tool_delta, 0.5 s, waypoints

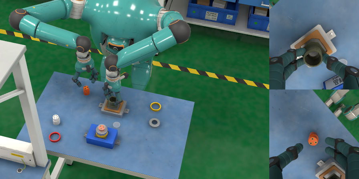R -177 1385 1299, 0 100 0, 84 0 54, 46, tips 0 -32 145, 12 31 146, -12 31 146. L -45 1395 1198, 1 100 0, 59 0 -81, 32, tips 0 24 145, 12 -25 147, -12 -25 146. Base. Camera 2263, 3 74 67, 100 -4 0

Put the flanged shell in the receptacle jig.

R500500500500500500501t500500500i500500500m500500500 L503501509501500501485t500484495i500513497m500512497 B500500500
